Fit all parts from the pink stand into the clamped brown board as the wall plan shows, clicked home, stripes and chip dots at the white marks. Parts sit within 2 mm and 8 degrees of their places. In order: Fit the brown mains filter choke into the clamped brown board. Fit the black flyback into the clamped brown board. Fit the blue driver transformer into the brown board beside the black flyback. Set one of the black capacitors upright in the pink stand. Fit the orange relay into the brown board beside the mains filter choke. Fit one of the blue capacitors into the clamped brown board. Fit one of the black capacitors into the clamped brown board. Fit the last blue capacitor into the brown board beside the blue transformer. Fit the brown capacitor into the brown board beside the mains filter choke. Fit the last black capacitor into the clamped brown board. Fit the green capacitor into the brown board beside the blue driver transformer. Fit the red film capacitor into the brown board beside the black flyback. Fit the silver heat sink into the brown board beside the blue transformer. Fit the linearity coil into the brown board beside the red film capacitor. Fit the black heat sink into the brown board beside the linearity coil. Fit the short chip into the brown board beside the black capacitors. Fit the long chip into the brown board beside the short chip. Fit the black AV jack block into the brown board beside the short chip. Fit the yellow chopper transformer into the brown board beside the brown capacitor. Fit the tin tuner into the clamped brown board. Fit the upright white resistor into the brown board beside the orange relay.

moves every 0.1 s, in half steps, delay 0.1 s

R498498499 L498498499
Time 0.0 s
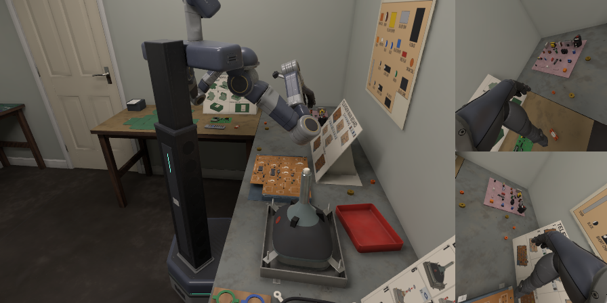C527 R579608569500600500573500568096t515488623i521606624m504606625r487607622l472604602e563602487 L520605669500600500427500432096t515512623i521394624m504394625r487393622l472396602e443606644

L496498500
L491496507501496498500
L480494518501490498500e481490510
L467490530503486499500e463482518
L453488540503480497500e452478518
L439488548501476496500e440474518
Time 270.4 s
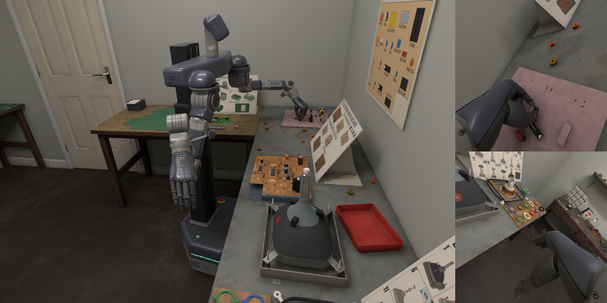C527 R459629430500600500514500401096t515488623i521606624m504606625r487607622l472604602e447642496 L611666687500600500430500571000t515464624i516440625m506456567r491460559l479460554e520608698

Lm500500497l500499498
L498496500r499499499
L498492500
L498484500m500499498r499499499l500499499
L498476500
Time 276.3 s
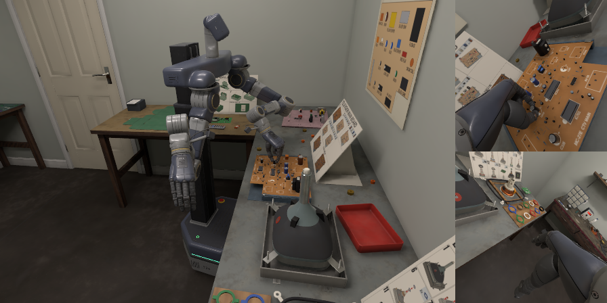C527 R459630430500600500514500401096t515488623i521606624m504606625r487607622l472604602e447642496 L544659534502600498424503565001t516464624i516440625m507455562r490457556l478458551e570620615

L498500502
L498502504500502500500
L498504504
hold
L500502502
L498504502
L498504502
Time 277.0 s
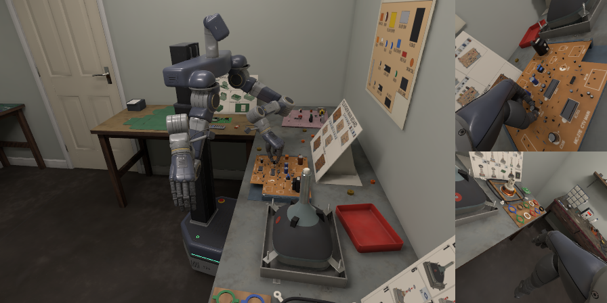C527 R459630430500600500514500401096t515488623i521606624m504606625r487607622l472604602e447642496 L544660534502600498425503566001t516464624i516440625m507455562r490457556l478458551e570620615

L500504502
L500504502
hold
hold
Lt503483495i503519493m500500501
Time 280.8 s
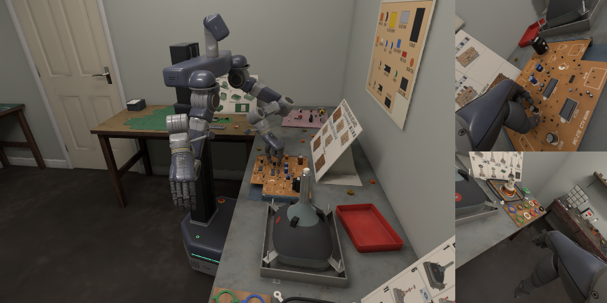C527 R459630430500600500514500401096t515488623i521606624m504606625r487607622l472604602e447642496 L544662534502600498425503566015t515474624i516432625m507457571r490459562l478460555e570620615

Lm499500502r500500502l501500504
L500490506r500500501
L502474508m500500501l500500501
L512464524
L527466550500496500500e517486548
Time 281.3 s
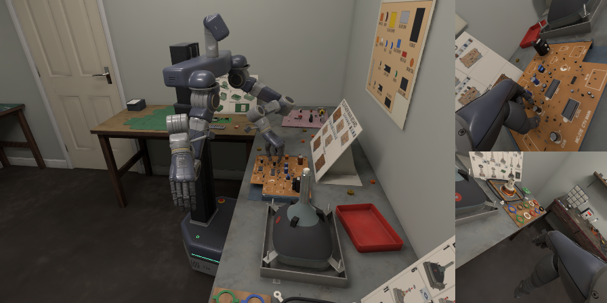C527 R459630430500600500514500401096t515488623i521606624m504606625r487607622l472604602e447642496 L544658535502600498425503566016t515475624i516432625m506457574r490460566l479461560e570619616

L539474575500494500500e517486578
L546480589500492500500e510490600
L548484595500488502500e500490610
L550488597502486502500e490488612
L550492595502484500500e480486614
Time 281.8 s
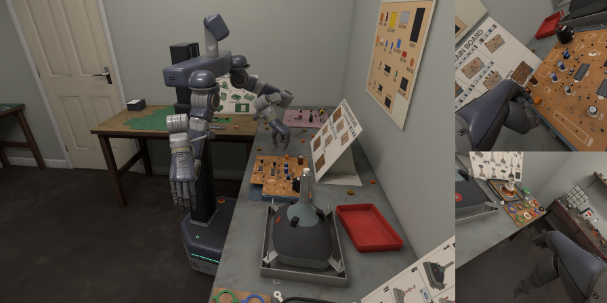C527 R459629430500600500514500401096t515488623i521606624m504606625r487607622l472604602e447642496 L556652557502600498420503560016t515475624i516432625m506457574r490460566l479461560e573616638

L550492595500480500500e468482611
L550492595500478500500e458480609
L550494597502476500500e450480605
L550496597502474500500e442480597
L552496595500472502500e434478587
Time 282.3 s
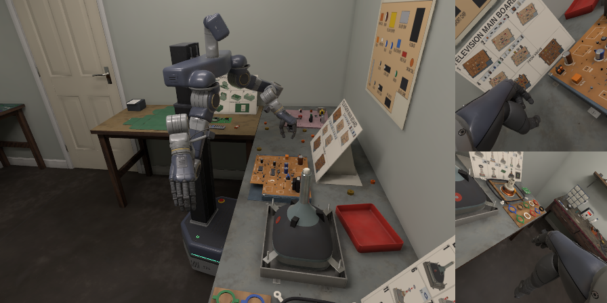C527 R459630430500600500514500401096t515488623i521606624m504606625r487607622l472604602e447642496 L571650583502600499409502542016t515475624i516432625m506457574r490460566l479461560e563611669

L550498595500468502500e431482579
L550498595500466500500e433482563
L550498595500464500500e437484551
L552498595500460500500e443488539
L552500595500458500500e449494529
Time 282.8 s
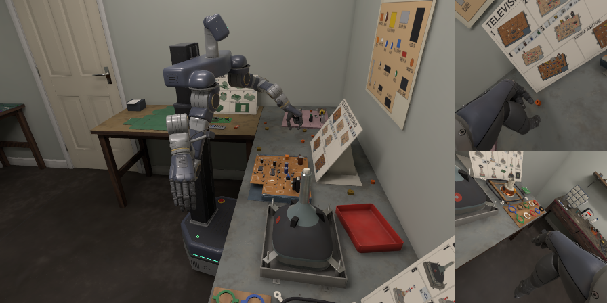C527 R459629430500600500514500401096t515488623i521606624m504606625r487607622l472604602e447642496 L585650610501600499401501511016t515475624i516432625m506457574r490460566l479461560e544606690

L550500597502456500500e460496521
L550500597502454500500e470498513
L550502595500452500500e478500508
L550502595500448500500e490504504
L550502595500446500500e500504498
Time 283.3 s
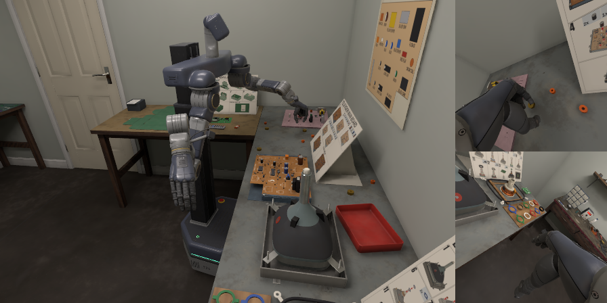C527 R459629430500600500514500401096t515488623i521606624m504606625r487607622l472604602e447642496 L599650636501600499405500467016t515475624i516432625m506457574r490460566l479461560e533605695

L550504593502444500500e510504496
L548506593502442500500e520504490
L548506593500440500500e526502488
L548504593500438500500
L548506591502438500500
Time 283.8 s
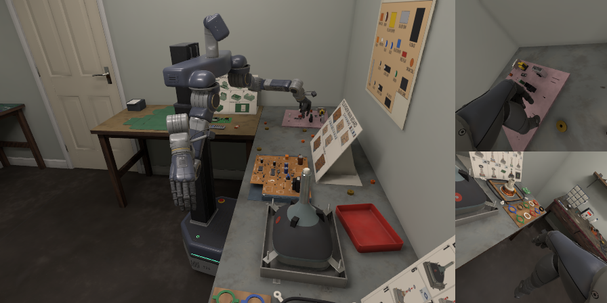C527 R459629430500600500514500401096t515488623i521606624m504606625r487607622l472604602e447642496 L614652662500600499437499422016t515475624i516432625m506457574r490460566l479461560e536606694

L546508587502438500500e544498477
L545510583502438500500e550492473
L543510581502438500500e557490467
L541514577502440500500e559490461
L539516571502444498500e561486457
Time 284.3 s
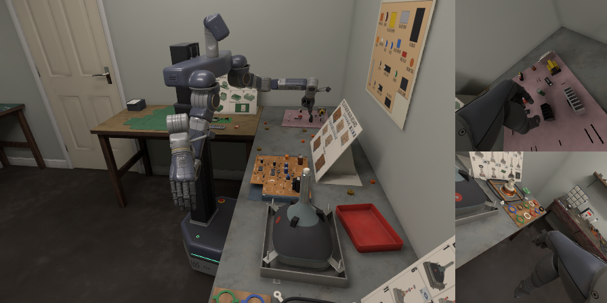C527 R459629430500600500514500401096t515488623i521606624m504606625r487607622l472604602e447642496 L627655686499600499492499400016t515475624i516432625m506457574r490460566l479461560e549605687

L531518557502454498500
L519522538502468500500
L510526520502482498500
L504524508
L500520502
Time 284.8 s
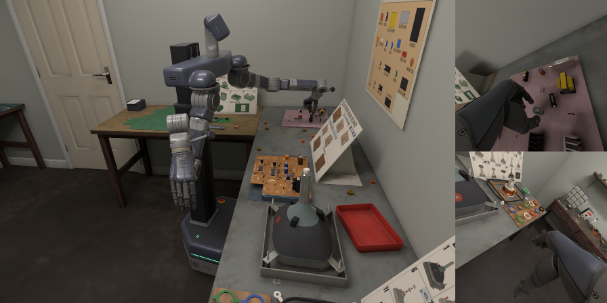C527 R460629430500600500514500401096t515488623i521606624m504606625r487607622l472604602e447642496 L633661697500600500525500403016t515475624i516432625m506457574r490460566l479461560e561603676

L498514500500500500500
L498508500
hold
hold
hold
hold
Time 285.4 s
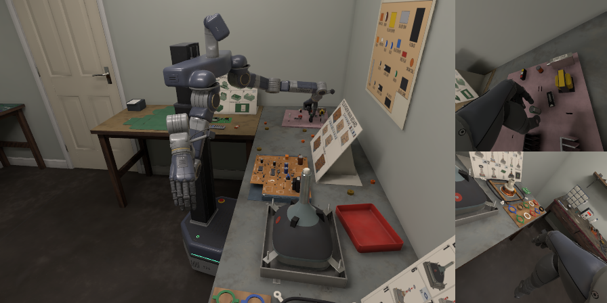C527 R459629430500600500514500401096t515488623i521606624m504606625r487607622l472604602e447642496 L633664697500600500525500403016t515475624i516432625m506457574r490460566l479461560e561605675

L498500500
L498500498
L498498498
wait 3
Lt500496500i500504500
hold
Lt500496500i500505500
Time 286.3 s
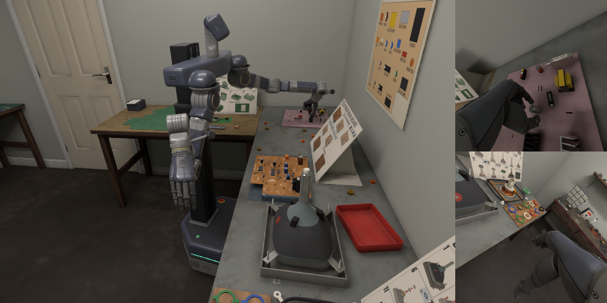C527 R459629430500600500514500401096t515488623i521606624m504606625r487607622l472604602e447642496 L633664697500600500525500403015t515474624i516432625m506457574r490460566l479461560e561605675

Lt500497500i500505500
Lt500497500i500505500
Lt500497500i500505500
Lt500497500i501505500
Lt500501500i500501500
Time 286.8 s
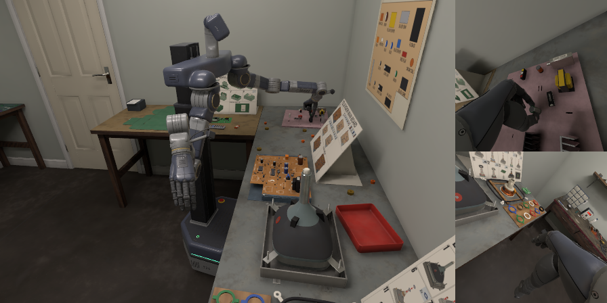C527 R459629430500600500514500401096t515488623i521606624m504606625r487607622l472604602e447642496 L633664697500600500525500403006t515469624i516440626m506457574r490460566l479461560e561605675

Lt500496499i501506498m500500499l500500499
Lt500490497i501510496m500500497r500500497l500500497
Lt501487496i502512495l501500497
Li502510496m500500497r500500497l501499497
Lt502487496i502511496m500500497r500500497l501499498
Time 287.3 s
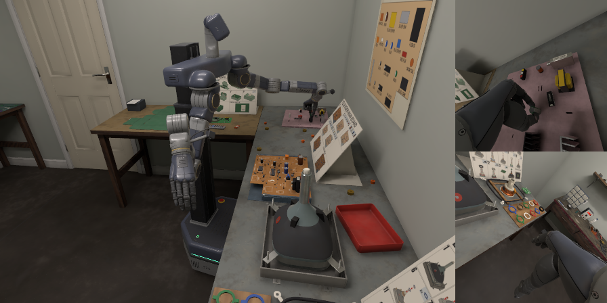C527 R460629430500600500514500401096t515488623i521606624m504606625r487607622l472604602e447642496 L633664697500600500525500403004t515468624i516442625m507457572r490460563l479461557e561605675

Lm500500497l501499498
Lm500500497r500500497l500500498
hold
Lm500500497r500499497l500500498
hold
Lm500500497r500499498l500499498
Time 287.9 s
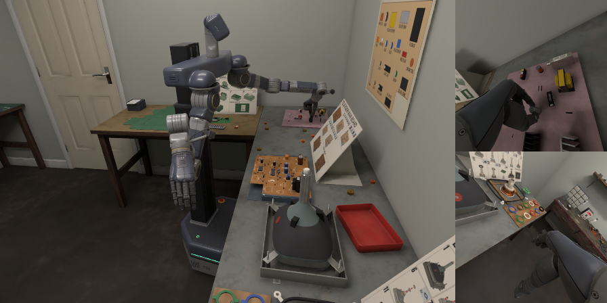C527 R459629430500600500514500401096t515488623i521606624m504606625r487607622l472604602e447642496 L633664697500600500525500403003t515467624i516442625m507456567r490459559l479460553e561605675

hold
L498496500
L498492500m500499498r500499499l500499499
L498484500
L498474500
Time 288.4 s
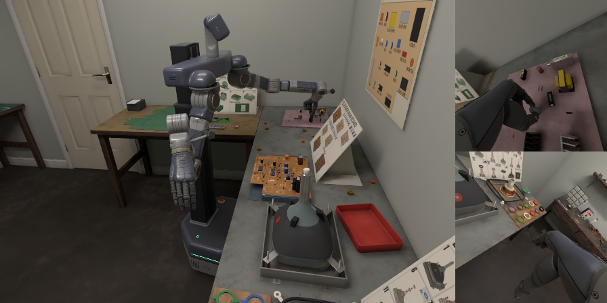C527 R459629430500600500514500401096t515488623i521606624m504606625r487607622l472604602e447642496 L633663697500600500525500403004t515467624i516442625m507456563r490458556l478459551e561605675

L498468500
L498464500
L498470500
hold
L498496500
